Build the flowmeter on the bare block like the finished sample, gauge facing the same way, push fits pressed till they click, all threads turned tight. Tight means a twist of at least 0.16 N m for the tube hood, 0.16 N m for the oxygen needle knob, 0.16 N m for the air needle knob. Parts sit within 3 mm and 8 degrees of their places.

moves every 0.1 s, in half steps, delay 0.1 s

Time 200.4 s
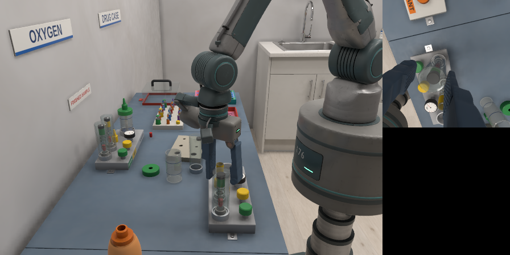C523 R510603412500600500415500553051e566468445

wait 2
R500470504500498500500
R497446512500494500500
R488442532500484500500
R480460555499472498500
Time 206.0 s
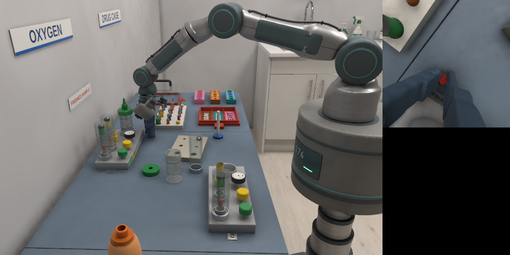C523 R455637544500600501535500406011e529521514

R516406471500498500500
R527406453500494500500
R535412435500492500500
R541426423500492500500
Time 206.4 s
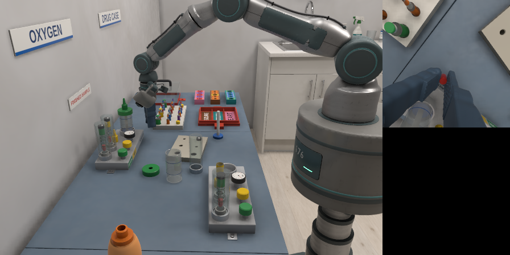C523 R458622539500600501537501407011e534506510

R544440415499492498500
R548448411499490498500
R550456406499490498500
R552462403499490498500
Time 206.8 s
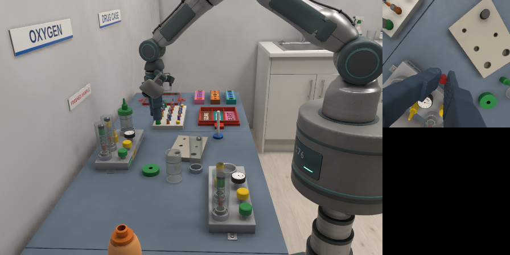C523 R466609522500600501542501409011e541488500

R551468401499490498500
R552472403498490501500
R553476402497490499500
R553480402499490498500
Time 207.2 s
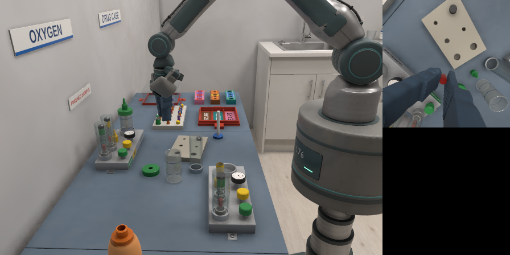C523 R477602502499600501549501413011e549476489

R552482399499490498500
R554484398500488500500
R554486400500488500500
R553488401497490499500
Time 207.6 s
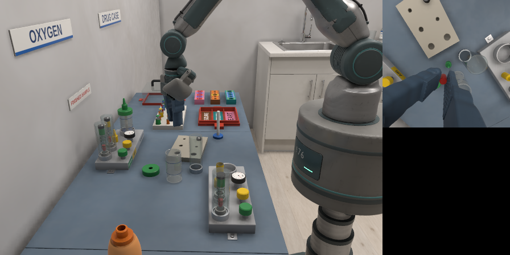C523 R487599481500600501556501417011e557468479

R553488401497490499500
R553490401497490499500
R553492401499490498500
R553494401499490498500
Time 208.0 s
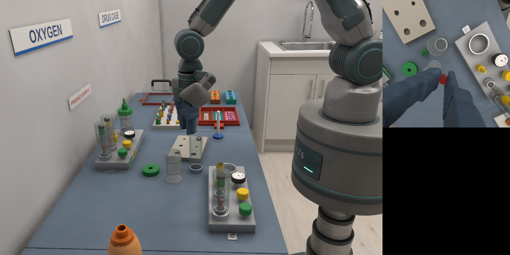C523 R498597460499600501562501421011e564463469

R553494401498488501500
R553496401498490501500
R550498406497490499500
R547500414499490498500
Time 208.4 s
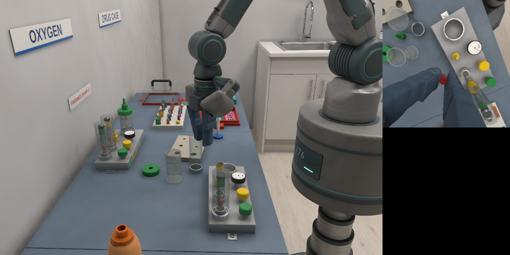C523 R509596439499600501568502426011e570461460

R535506435
R522512455497496499500
R511510480
hold
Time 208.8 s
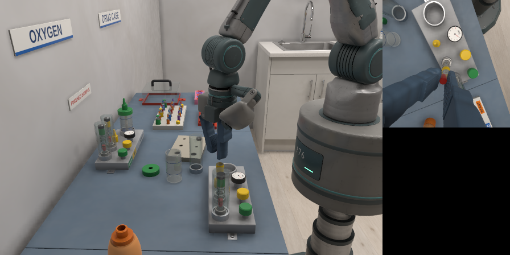C523 R516598425500600501571501430011e572461452

hold
hold
hold
hold
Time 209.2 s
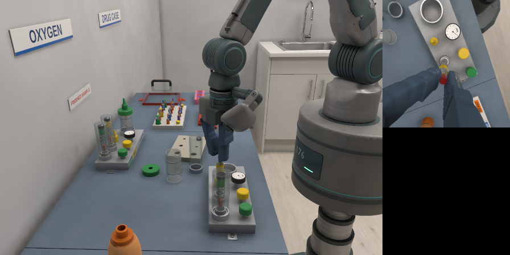C523 R517598424500600500572500430011e572461452

hold
R502498504
hold
R502498504
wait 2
R501500502
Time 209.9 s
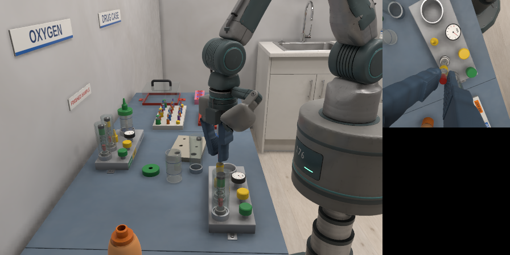C523 R517598424500600500572500430011e572461452

R501504502
R501508502
R503510503
R503510503
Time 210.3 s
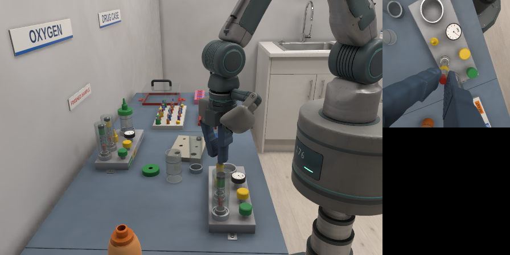C523 R517600424500600500572500430011e571462452

R503510503
R501508502
R501504502
hold
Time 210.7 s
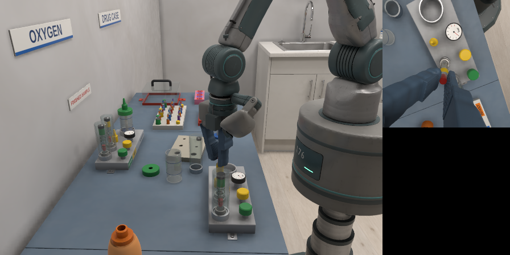C523 R517602424500600500572500430011e570463451

R503498501
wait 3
R501498502500500500510
hold
hold
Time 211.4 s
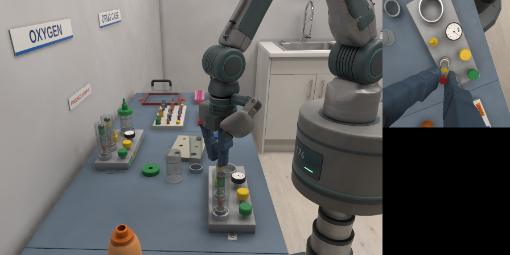C523 R517602424500600500572500430014e570463451

hold
R503498501
R506496499
R505496498
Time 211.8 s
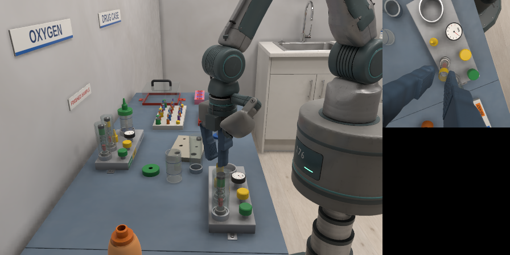C523 R517602424500600500572500430021e570463451

hold
hold
hold
R500482515500498500500
R498468531499496498500
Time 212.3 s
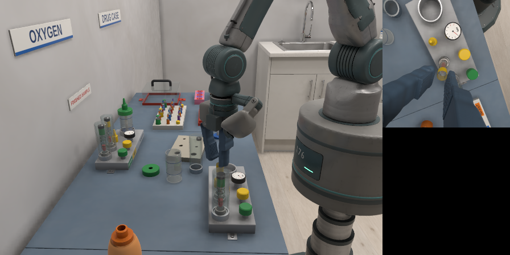C523 R517602424500600500572500430021e570463451

R498472560497492497500
R496488587496490495504
R492496606496488495500
R491498613496486495506
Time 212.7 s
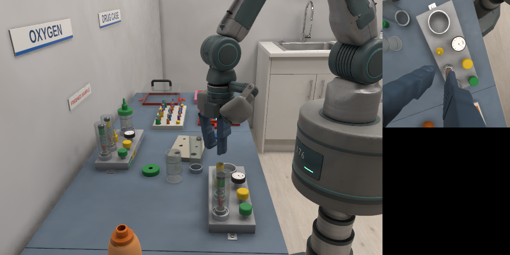C523 R516598435502600498575498434021e572460458

R491498615496486495500
R491500615498486495503
R492502612498486495500
R492506612498486495503
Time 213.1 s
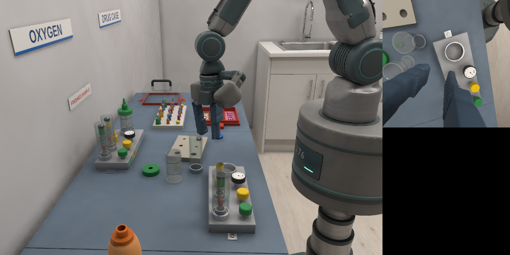C523 R514598459506600495581492442030e570460470

R491508613498486495500
R492512612499486494500
R492516612499486494500
R492518612499486494500
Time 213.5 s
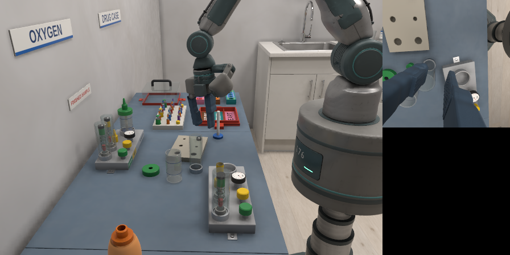C523 R512600483511599493586487451033e565462482

R492524611499486494500
R491532609500486496503
R493544604500486496500
R493554599500486496500
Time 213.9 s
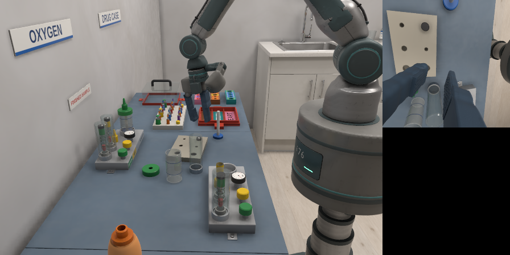C523 R510605506516598492590482460033e559469495

R495570583500488496500
R496580565500492496500
R497574538
R498558516503498501500
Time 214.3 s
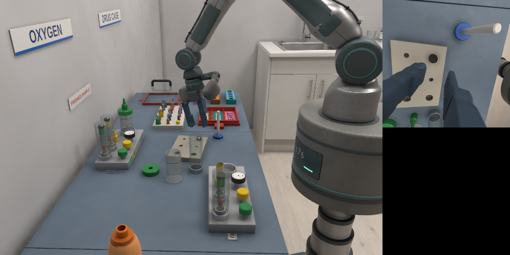C523 R509619524520598492592478468036e549481507

R502532504503498501500
hold
hold
hold
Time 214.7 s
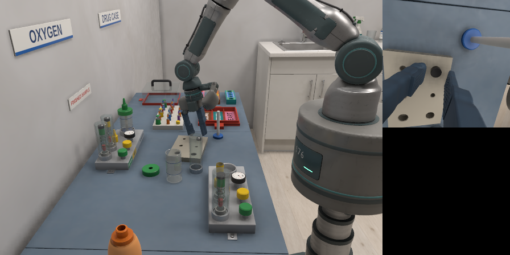C523 R508628526521597493592478469036e545487510

hold
hold
R503496497
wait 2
R501498497
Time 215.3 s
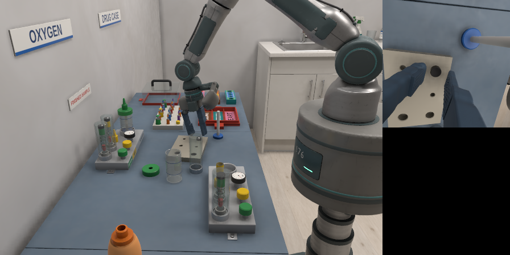C523 R508627526521598493592478469036e546486509

hold
R502500499500500500496
R502510499
R502520499500500500492
R500524500
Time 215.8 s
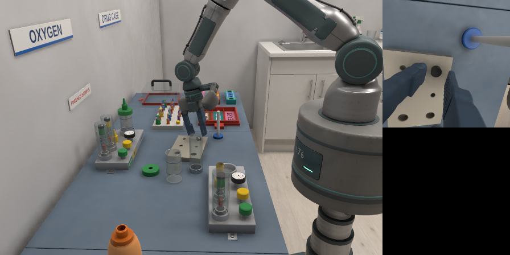C523 R508629526521598493592478469032e545487509

R498520501501500502496
R496512502
R496506500501500502497
hold
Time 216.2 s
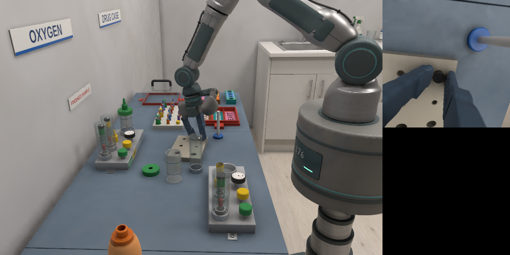C523 R508633526520598493592478469024e543491510

R502500499
R502500499
R502500499500500500495
hold
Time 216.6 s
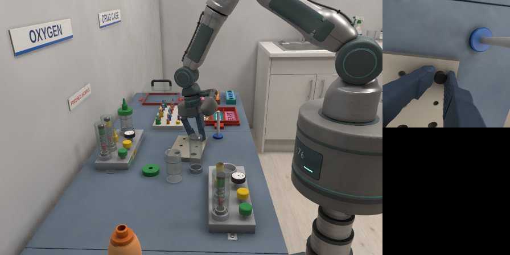C523 R507634527520598493593479469021e542491510

hold
hold
R503466497
R503430492
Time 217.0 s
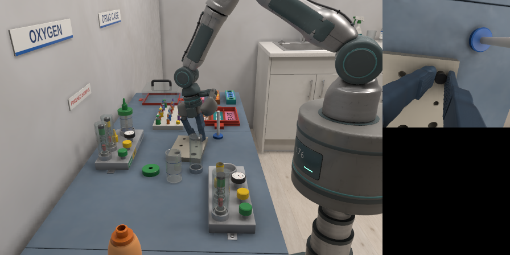C523 R507634527520598493593479469019e542491510

R505402476500498500500
R509398457501496497500
R509406435501492497500
R511420416499490498500
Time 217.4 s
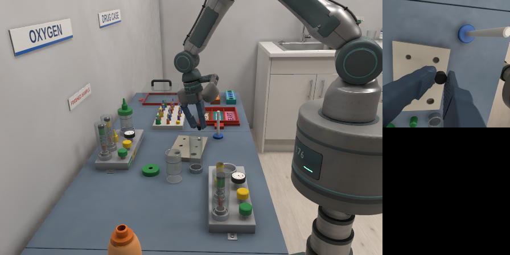C523 R508617522520598494593479470019e550479504

R513436405498490501500
R514448398498490501500
R516460392499488498500
R515466389499488498500
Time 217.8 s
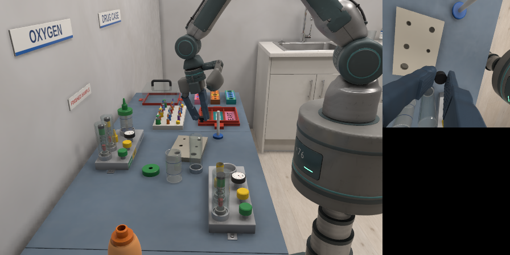C523 R510603503520598496595479477019e558468492

R514472387497488499500
R516476386497488499500
R518482385498486501500
R515486384498486501500
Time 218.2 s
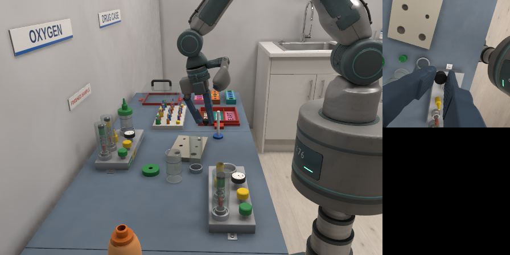C523 R513597480522598498597478486019e563464479

R515488384498488501500
R515492384497488499500
R515494384497488499500
R515496384497488499500
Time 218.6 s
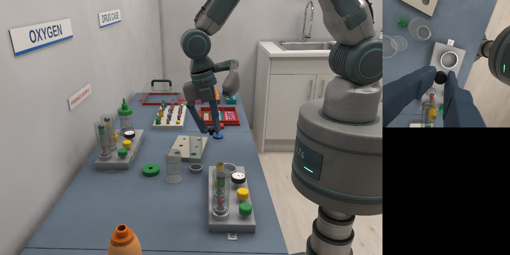C523 R516595456521598500598479495019e566462467

R515500389498488501500
R513502396498488501500
R510508419498490501500
R506512445497494499500
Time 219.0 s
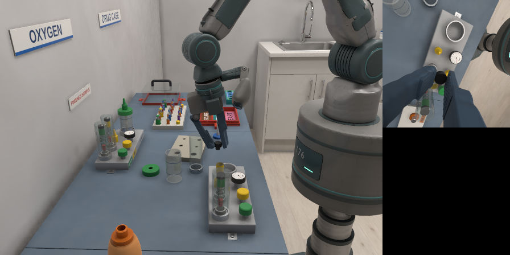C523 R518595433521598502598479504019e567464456

R504510474
hold
R501498502
hold
